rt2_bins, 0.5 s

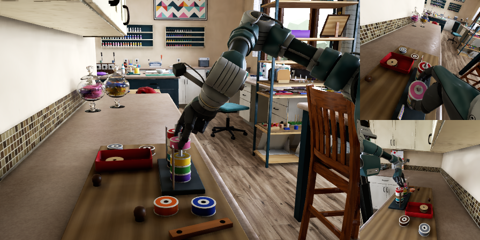R 539 -25 135, 39 12 -91, 29 -96 -1, 49, tips 15 13 124, 24 76 125, 6 77 125, -10 43 56, -22 41 51. Base. Camera 373 745 366, 21 -95 -22, -98 -21 0

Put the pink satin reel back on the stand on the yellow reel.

0 128 128 110 128 128 128 164 128 128 128 128 128 128 128 128 128 128 128 128 128 128 128 128 128 128
